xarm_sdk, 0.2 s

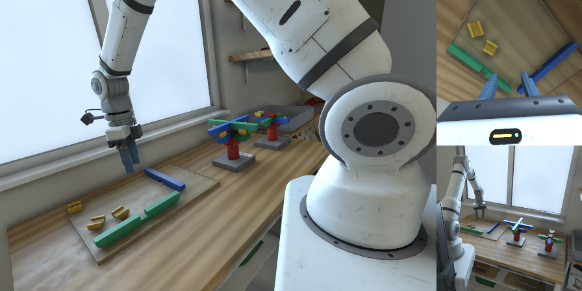R 594 -88 143, 0 0 -100, 42 -91 1, 47. Base. Camera 150 319 371, 36 -87 -35, -93 -35 -11
arm.set_servo_cartesian([594.4, -88.3, 143.3, 179.7, -0.2, 24.9])
arm.set_gripper_position(365)
base.move(0.0, 0.0, 0.0)

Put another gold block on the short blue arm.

arm.set_servo_cartesian([616.4, -40.2, 125.0, 179.7, -0.3, 29.2])
